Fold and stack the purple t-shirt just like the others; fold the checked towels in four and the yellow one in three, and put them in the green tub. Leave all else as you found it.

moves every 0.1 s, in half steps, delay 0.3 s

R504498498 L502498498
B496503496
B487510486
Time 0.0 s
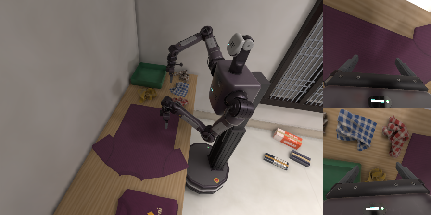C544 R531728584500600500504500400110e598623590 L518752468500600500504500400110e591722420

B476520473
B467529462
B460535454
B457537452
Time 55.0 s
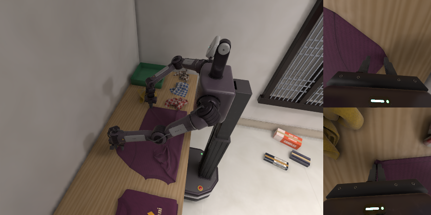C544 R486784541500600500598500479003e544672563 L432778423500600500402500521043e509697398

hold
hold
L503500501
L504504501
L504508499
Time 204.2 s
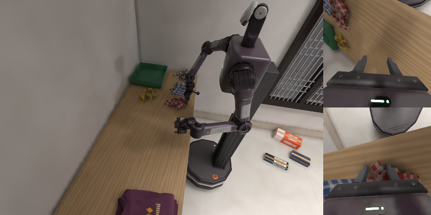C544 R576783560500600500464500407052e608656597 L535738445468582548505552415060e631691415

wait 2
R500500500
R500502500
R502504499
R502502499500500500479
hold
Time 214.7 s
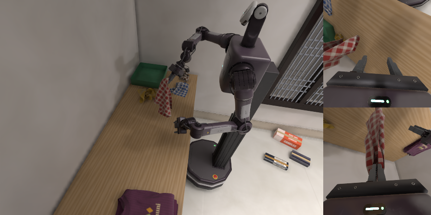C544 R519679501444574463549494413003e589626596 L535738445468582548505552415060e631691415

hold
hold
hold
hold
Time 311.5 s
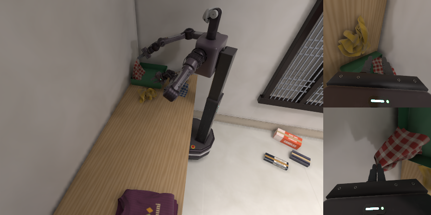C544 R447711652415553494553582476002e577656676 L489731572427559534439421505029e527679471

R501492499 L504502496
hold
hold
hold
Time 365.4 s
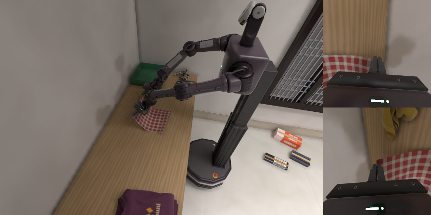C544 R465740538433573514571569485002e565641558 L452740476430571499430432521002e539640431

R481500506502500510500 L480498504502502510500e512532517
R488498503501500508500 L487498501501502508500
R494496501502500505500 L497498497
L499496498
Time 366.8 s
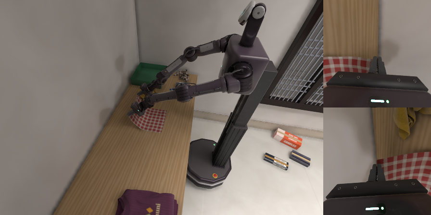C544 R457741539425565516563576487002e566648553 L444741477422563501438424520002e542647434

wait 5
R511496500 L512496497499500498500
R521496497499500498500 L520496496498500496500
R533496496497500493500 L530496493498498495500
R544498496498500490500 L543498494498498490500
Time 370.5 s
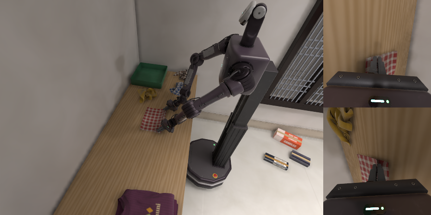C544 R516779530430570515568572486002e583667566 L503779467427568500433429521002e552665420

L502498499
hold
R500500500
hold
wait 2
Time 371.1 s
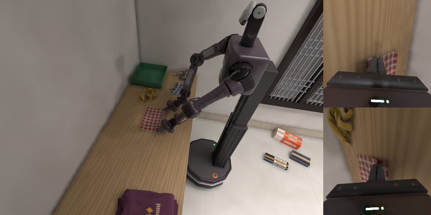C544 R516779530430569515568572486002e583668566 L503779467427568500433429521002e552665420

R501496502500500500513 L502496499499500503513
R501494502500500500522 L502494499499500503522
R503492501 L500492500500500500500
R502492499500500500524 L500492500500500500521
R502492499 L503492501
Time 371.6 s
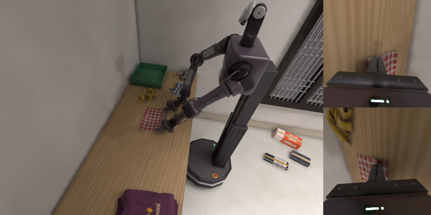C544 R516779530430570515568572486002e582667566 L503779467427568499434428521002e552665420

R504492498500500500516 L506492499
R506490499 L507490497
R509488500 L509488496500500500503
R512482501 L513482494
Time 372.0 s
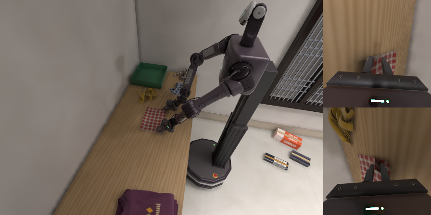C544 R516778530430570515568572486027e582666567 L503778467427568499434428521026e551664419

R516474502500500500505 L519476494500500500503
R522468499 L523470492
R526466500498500501503 L523464492500502500503
R527466497496506500500 L515464494498506496500
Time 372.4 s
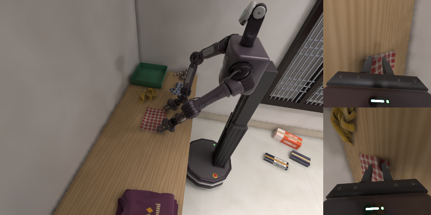C544 R518775530430570515568572486032e582664571 L505775466427568499433428521033e550661416

R530470493489512496503 L507468497494512492503
R531470491484518494500 L504468500491518489500
R535472489483522492504 L504466500487522486503
R537472484483522490500 L504464500486522484500
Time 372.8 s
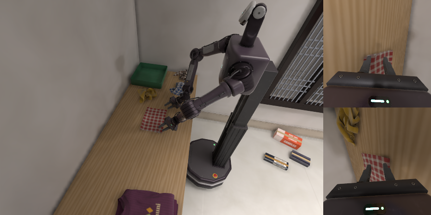C544 R523768529431571515568571481038e584660577 L509767465428570501433430524039e548655410

R538472481481522491503 L504464500489522485504
R539472479481522491500 L504466500489524485500
R538474477481522491503e534518513 L504468500486524484503
R538476477481524491500 L504470498486522484500
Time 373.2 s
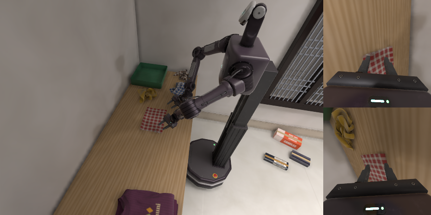C544 R531761526439577516568562461045e591662584 L510760465437577505431441541045e546647404

R537478475482524493503 L505474498488522483503
R534480474482522493500 L506476499489524485500
R532482473481522491504 L506480499487524486503
R532486473483522490500 L504484500486522484500
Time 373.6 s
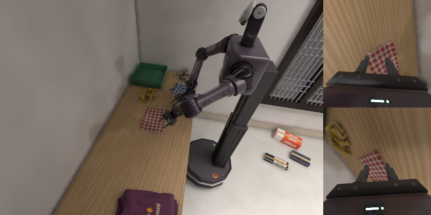C544 R539756521447584514563550441051e600667586 L510753465448585508434454559052e545640400

R530488474483522490500 L505490502486522484503
R525490472483524492500 L505494502489524485500
R521494473486524493504 L506498504492526486500
R519494470489524494500 L506498508493528488500
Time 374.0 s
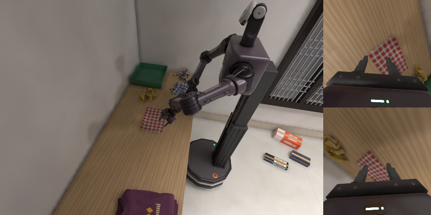C544 R546752515455589511555537425055e610675584 L511749465460591508441468574057e543635401

R519494468490524493500 L508498514493528488504
R518494466489524494500 L508498518493526488500
R517496464489524494505 L510500522493526488500e486490539
R515496460488524492500 L509498526491526489500
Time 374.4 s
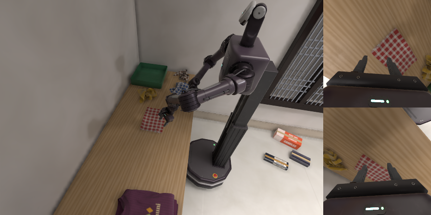C544 R550751509462592509541525412059e617683577 L512749466471595509455479587061e542632404

R515496459490524491500 L508498529491526489505
R514496457490524493500 L511498530492528486500e493510538
R510496454489524494504 L512498532492528486500e495518539
R508496453489526494500 L513500534493526488500
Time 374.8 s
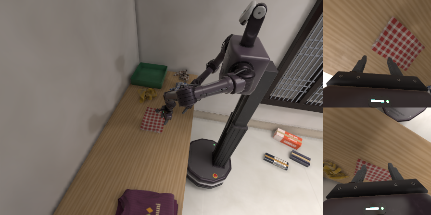C544 R553750500469595507525515404064e623689567 L514749471482598507472488595066e539631413

R508496453489524494500 L512498536493526490504
R506498458489520494500 L511498535493524490500
R504498463491518495500 L508498529494520492500
R504500474495512498500 L507498521495514493500
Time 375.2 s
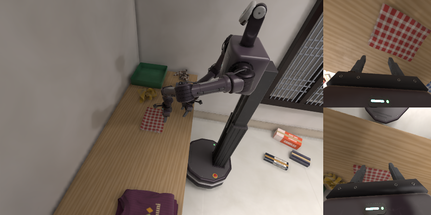C544 R555749490475597504506506400068e625692556 L516749479493600504492496600070e538633422

R504498483497506499503 L505498511497508497500
R501498493497504499500
L503500501500500500500
hold
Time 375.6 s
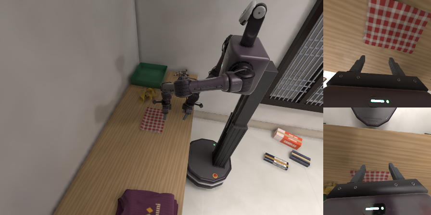C544 R556749483479598502495500400068e624693551 L517749484500600500505500600070e538633430

L503498501
hold
hold
hold
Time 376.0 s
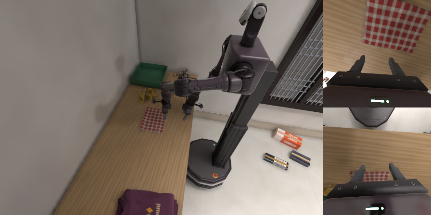C544 R556749483479598501494500400071e625693551 L517749485500600500506500600070e538633430

B502501499
B509502496
B519503491
B528504487
B535506483
B540507480
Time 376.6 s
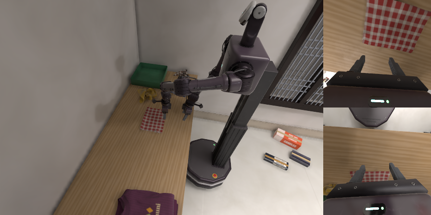C544 R554749483479598501493500400071e622693551 L516749486499600500507500600070e533633432

B544507479
R506498499 B545507479
L506496499500500500500 B542507479
B538507481
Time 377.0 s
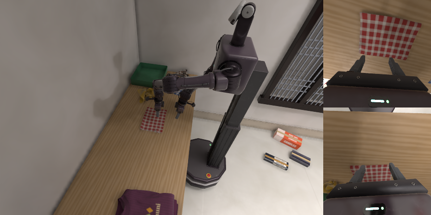C544 R536749489479598502487500401071e608693552 L498749494500600500512500599070e513633439

B533506484
B526504487
B517503491
B508501496
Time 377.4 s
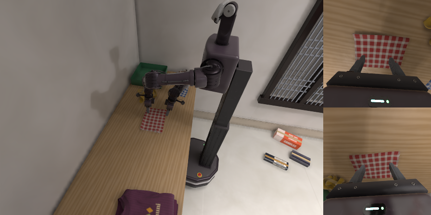C544 R519749496480598503481500402071e595693555 L481749503500600500518500598070e493633447

hold
hold
hold
hold
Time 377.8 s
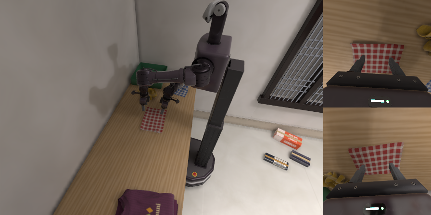C544 R512749499480598504479500402071e592693557 L475749507500600500521500598070e487633449

hold
hold
hold
hold
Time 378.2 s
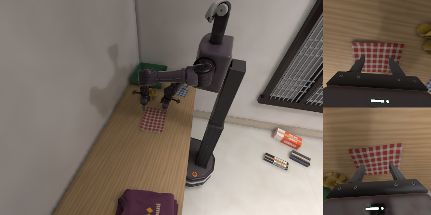C544 R513749499480598504479500402071e592693556 L476749507500600500521500598070e488633450

hold
R503506501e498508497 L503506501e500510504
R500522500e498522497 L502522499e500524504
R500538500e498536497 L502538499e502540503
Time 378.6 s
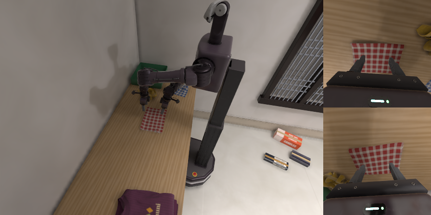C544 R513749499480598504479500402071e592693556 L475749507500600500521500598070e487633450

R502546499e497542499 L500546500e503548505
R502548499e497542499 L503548501e501548506
R503544501e499540498 L503542501e502544503
R503538501e501540497 L503536501e501542502
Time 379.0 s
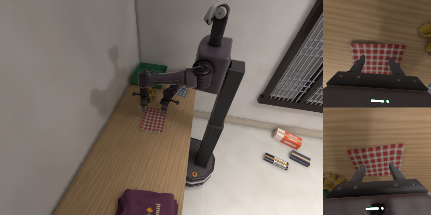C544 R513756499480598504479500402071e591700556 L475756507500600500521500598070e488641450

R503530501e501540494 L502530499e500536500
R502516499e501534494 L502516499e497524499
L502502499
hold
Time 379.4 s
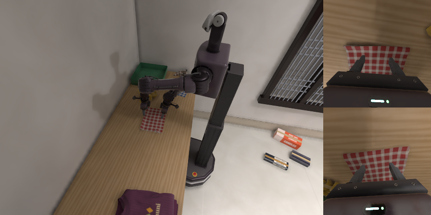C544 R513766499480598504479500402071e591709556 L475765507500600500521500598070e488650450

hold
hold
L503502501
R503504501 L503504501
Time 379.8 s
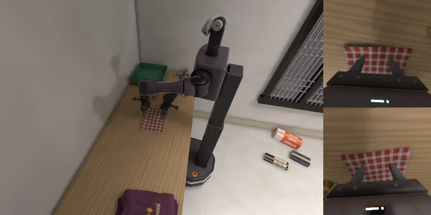C544 R513767499480598504479499402071e592711556 L475766507500600500520500598070e487650450

R503508501 L503508501
R503516501 L503514501
R501522502 L504522500
R501528502 L504530500
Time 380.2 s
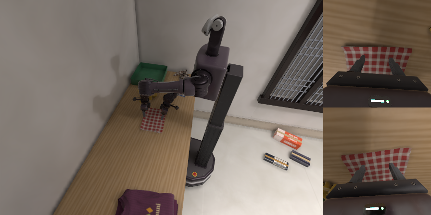C544 R513767499480598504479500402071e591711556 L476767507500600500521500598070e488651450

R504534502 L504536500
R504536502 L506538499
R501534502 L506536499
R503530501 L504530500
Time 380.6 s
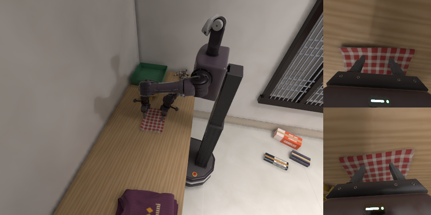C544 R513773499480598504479500402071e590711558 L476773507500600500521500598070e489656452

R503526501 L504524500
R503518501 L503516501
R503510501 L503510501
L502504499
